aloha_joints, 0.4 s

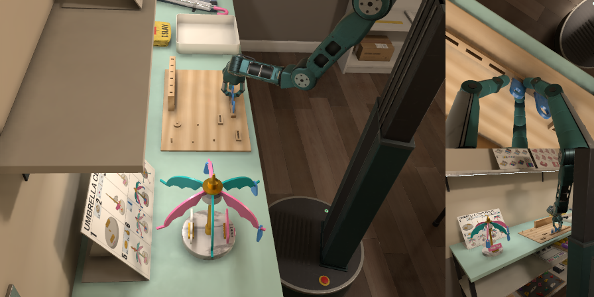R joints 19 16 65 -49 -59 -106, 470 -232 40, 4 -18 -98, -26 95 -18, 20, tips 0 -29 152, 14 8 155, -8 4 152. Torso joints 832. Base. Camera 316 1183 1183, 8 -69 -72, -98 -19 7
[0.328, 0.286, 1.131, -0.851, -1.024, -1.857, 0.13, 0.000, -0.029, 0.152, 0.014, 0.008, 0.155, -0.008, 0.004, 0.152, 0.832, 0.000, 0.000, 0.000]

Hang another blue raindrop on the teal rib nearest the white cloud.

[0.328, 0.279, 1.177, -0.835, -1.048, -1.888, 0.10, 0.000, -0.029, 0.153, 0.008, 0.005, 0.152, -0.007, 0.003, 0.152, 0.832, 0.000, 0.000, 0.000]
